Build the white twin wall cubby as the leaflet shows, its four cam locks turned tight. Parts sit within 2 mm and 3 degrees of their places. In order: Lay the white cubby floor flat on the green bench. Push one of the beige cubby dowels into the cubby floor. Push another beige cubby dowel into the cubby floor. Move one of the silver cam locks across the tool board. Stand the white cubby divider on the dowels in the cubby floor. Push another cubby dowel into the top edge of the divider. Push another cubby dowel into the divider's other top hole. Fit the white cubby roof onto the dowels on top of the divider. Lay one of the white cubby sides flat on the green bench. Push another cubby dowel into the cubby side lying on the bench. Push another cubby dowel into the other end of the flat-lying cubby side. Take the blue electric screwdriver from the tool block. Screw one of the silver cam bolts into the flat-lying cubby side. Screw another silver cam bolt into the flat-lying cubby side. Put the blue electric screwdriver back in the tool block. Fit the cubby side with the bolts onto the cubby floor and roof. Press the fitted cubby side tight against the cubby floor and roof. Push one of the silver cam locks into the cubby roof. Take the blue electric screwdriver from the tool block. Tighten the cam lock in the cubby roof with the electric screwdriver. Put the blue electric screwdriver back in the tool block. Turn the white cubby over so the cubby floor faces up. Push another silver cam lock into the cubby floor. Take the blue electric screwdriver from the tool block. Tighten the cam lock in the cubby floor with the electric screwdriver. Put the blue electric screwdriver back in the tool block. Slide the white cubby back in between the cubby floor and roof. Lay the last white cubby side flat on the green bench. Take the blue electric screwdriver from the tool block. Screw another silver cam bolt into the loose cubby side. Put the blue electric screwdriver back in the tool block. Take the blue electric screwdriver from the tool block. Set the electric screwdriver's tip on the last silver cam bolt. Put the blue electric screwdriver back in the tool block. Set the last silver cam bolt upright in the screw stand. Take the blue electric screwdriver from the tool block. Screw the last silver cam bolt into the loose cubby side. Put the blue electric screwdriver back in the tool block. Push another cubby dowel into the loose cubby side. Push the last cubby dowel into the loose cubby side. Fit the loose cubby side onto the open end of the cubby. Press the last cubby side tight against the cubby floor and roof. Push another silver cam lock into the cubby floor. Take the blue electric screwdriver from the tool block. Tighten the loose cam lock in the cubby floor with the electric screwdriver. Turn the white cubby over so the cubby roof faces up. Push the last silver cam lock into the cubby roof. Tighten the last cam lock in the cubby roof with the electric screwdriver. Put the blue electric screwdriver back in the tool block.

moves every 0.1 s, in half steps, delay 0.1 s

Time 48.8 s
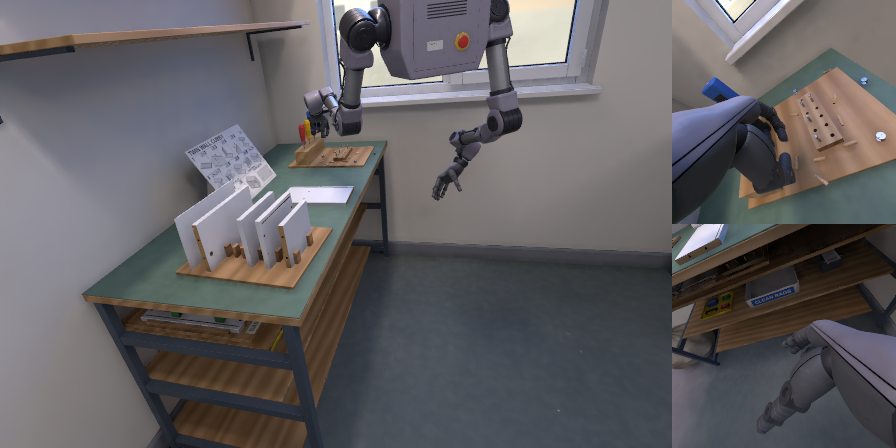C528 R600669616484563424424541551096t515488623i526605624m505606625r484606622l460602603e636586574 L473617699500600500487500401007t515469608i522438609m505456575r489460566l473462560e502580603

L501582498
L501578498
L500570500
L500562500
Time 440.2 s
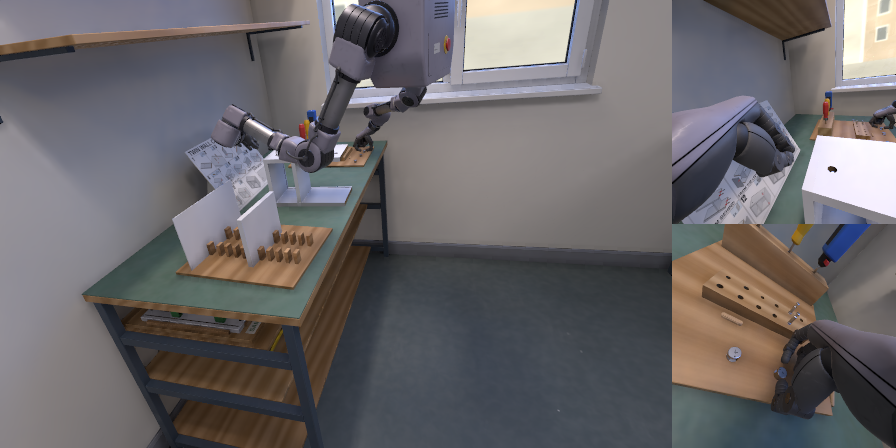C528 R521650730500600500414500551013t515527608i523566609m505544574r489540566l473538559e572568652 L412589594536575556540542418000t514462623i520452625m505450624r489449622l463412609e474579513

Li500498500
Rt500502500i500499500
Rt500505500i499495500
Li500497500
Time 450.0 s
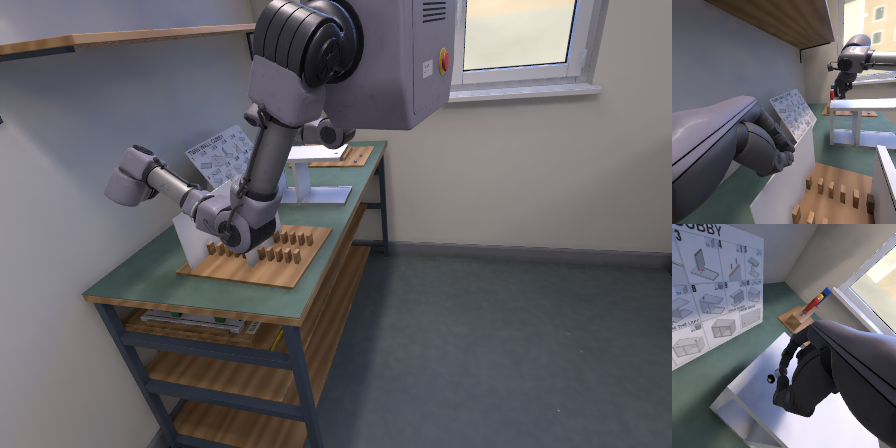C528 R430597602499600502499498600003t516533608i522556610m505545565r488542558l472539552e492566524 L383589491536575556540542418000t514462623i520452625m505450624r489449622l463412609e445579410

R502502501 Li500497500
Rt500504499i500495497 Li500497500
Li500497500
Li500498500
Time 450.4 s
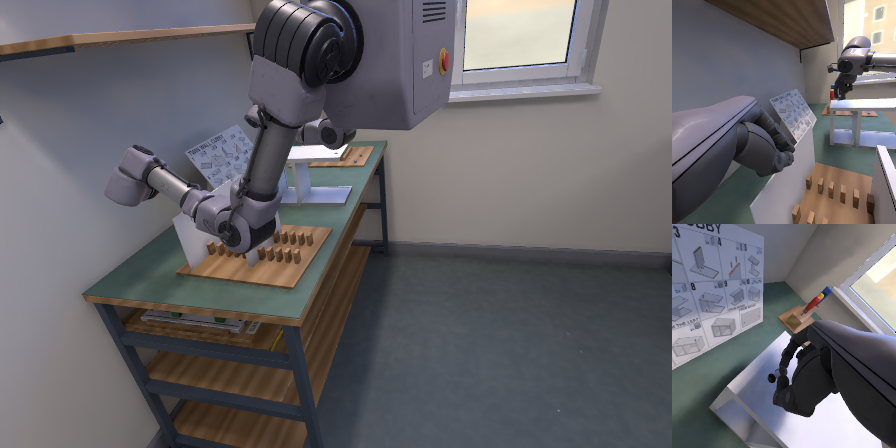C528 R430597602499600502499498600003t515533608i522556609m505545565r488542558l472539552e492567524 L383589491536575556540542418000t514462623i520452625m505450624r489449622l463412609e445579410

Li500498500
hold
Li500497500
Li500497500
Li500497500
R498502499 Li500497500
R498508499500498500500 Li500497500
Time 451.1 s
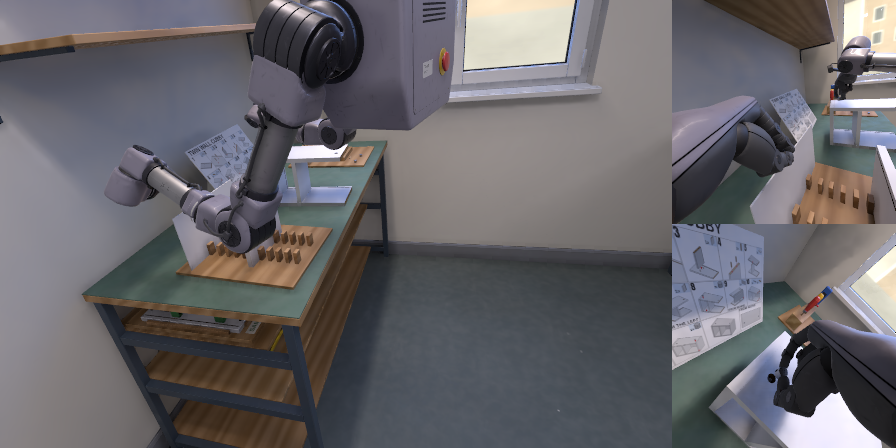C528 R430598602499600502499498600003t515532608i522556609m505545565r488542558l472539552e492567524 L383589491536575556540542418000t514462623i520452625m505450624r489449622l463412609e445579410

R498516499500494500500 Li500498500
R498522499501490498500 Li500498500
R498522499503490499500
R500514500 Li500497500
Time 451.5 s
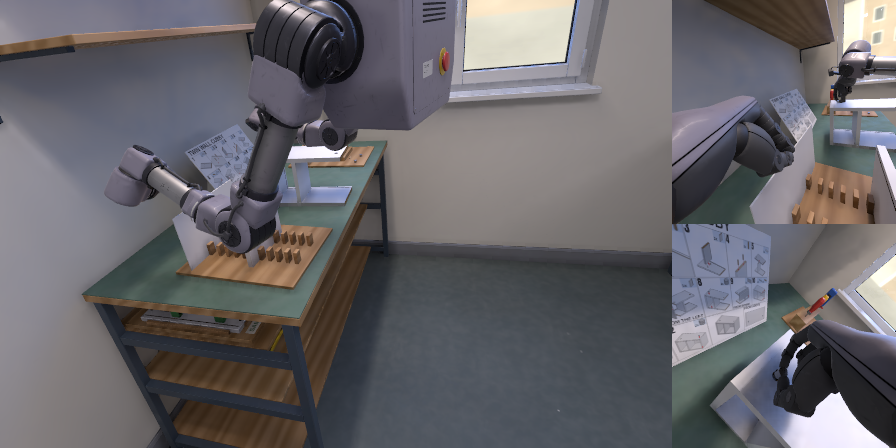C528 R430602602500600503493497600003t515532608i522556609m505545565r488542558l472539552e493568523 L383589491536575556540542418000t514462623i520452625m505450624r489449622l463412609e445579410

R499508502 Li500497500
R501504503 Li500497500
R501502503 Li500497500
R501502503 Li500497500
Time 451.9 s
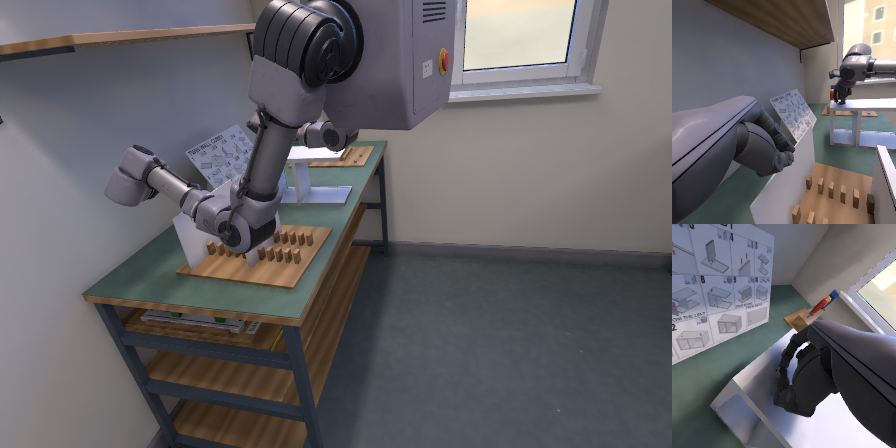C528 R430603602499600503493497600003t515532608i522556609m505545565r488542558l472539552e494568523 L383589491536575556540542418000t514462623i520452625m505450624r489449622l463412609e445579410

R501502503 Li500498500
R502502501 Li500498500
hold
R500502500 Li500497500
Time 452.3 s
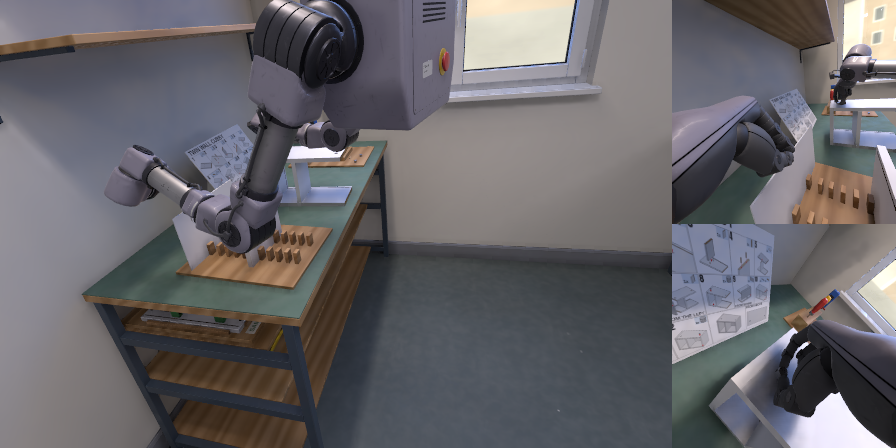C528 R430603602499600503493497600003t515532608i522556609m505545565r488542558l472539552e494568523 L383589491536575556540542418000t514462623i520452625m505450624r489449622l463412609e445579410

R499502502 Li500497500
Li500497500
R498500499 Li500497500
Li500497500
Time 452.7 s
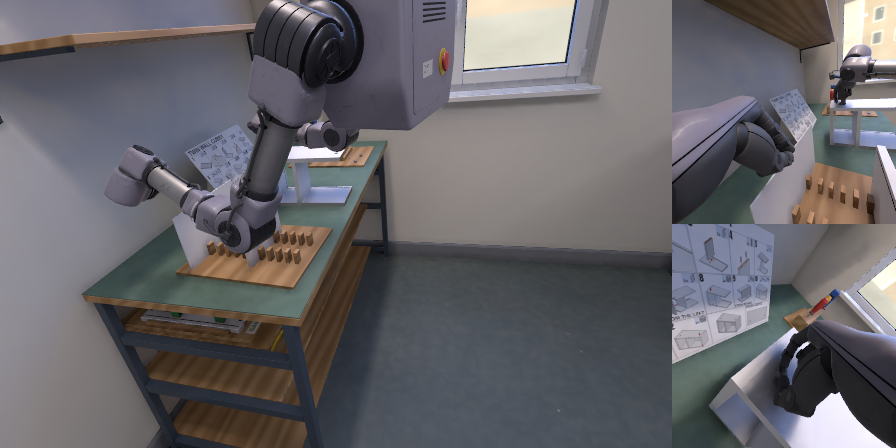C528 R430603602499600503493497600003t515532608i522556609m505545565r488542558l472539552e494568523 L383589491536575556540542418000t514462623i520452625m505450624r489449622l463412609e445579410

R501500498 Li500498500
Li500498500
hold
R500502500 Li500497500
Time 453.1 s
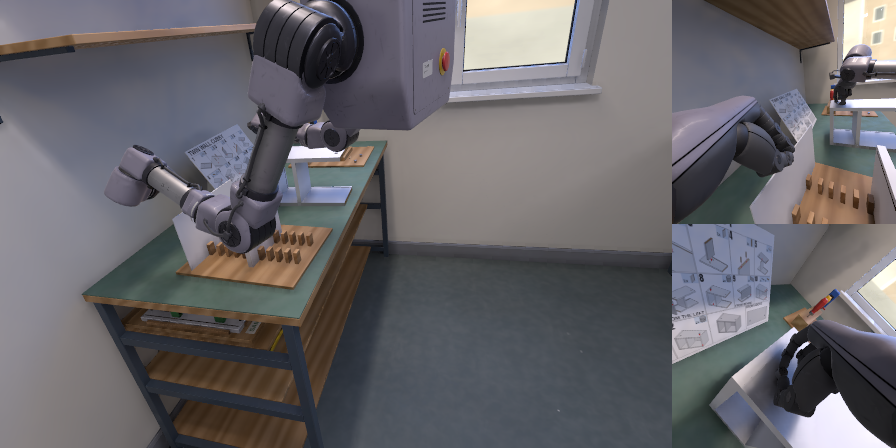C528 R430603602499600503493497600003t515533608i522556609m505545565r488542558l472539552e494568523 L383589491536575556540542418000t514462623i520452625m505450624r489449622l463412609e445579410

Li500497500
Li500497500
R500500500 Li500497500
R500502500 Li500497500
